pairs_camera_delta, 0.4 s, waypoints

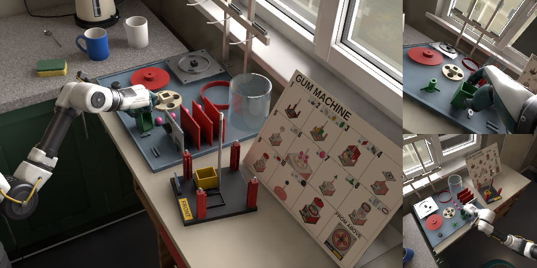R -174 -71 1432, 18 48 86, 80 -59 16, 31, tips 15 23 124, 24 69 125, 7 69 125, -10 40 61, -21 39 55. Base. Camera 969, 0 -75 -66

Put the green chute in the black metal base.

position x=+2 y=-20 z=-20 grip=-14 thumb thumb_x=+1 thumb_y=+19 thumb_z=-5 index index_x=-1 index_y=-10 index_z=-3 middle middle_x=+0 middle_y=-8 middle_z=-3 ring ring_x=+0 ring_y=+1 ring_z=-3 little little_x=+0 little_y=+0 little_z=-2 | base forward=+0 left=+0 turn_left=+0.0
